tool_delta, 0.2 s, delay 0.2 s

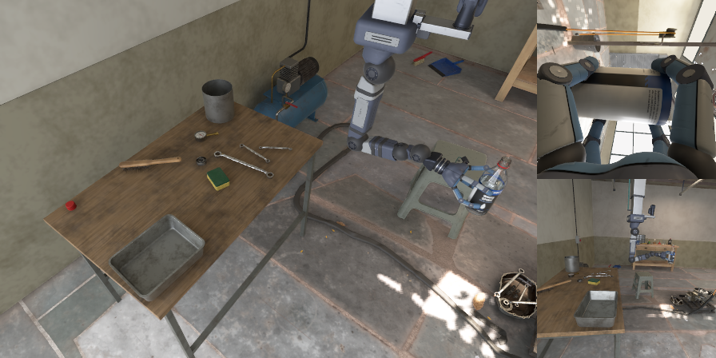R 745 914 784, 73 8 -68, -44 -70 -56, 95, tips 0 -60 147, 56 -1 147, -2 50 147, -52 1 147. Base. Camera 1892, 0 73 68, 100 0 0

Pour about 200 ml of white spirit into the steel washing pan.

R500501500500500500485t499515500i484511498m511482497r519494497 B487464405
